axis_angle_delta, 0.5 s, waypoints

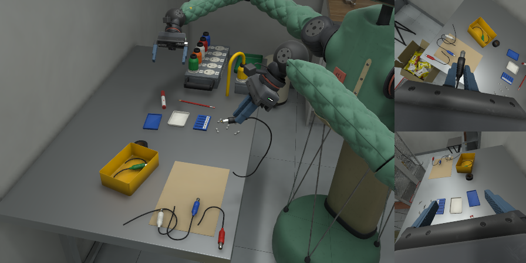R 642 -486 222, 48 71 -51, 84 -54 3, 110. L 689 101 314, 53 -22 -82, -33 -94 3, 17. Camera 1204 826 907, -38 -71 -59, -89 46 1

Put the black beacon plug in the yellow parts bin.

right position: 0.0 -0.1 0.0; rotation: -0.30 -0.95 -0.06 0.1
left position: 14.3 -12.1 0.6; rotation: 0.04 0.07 1.00 27.5; gripper: 0.0
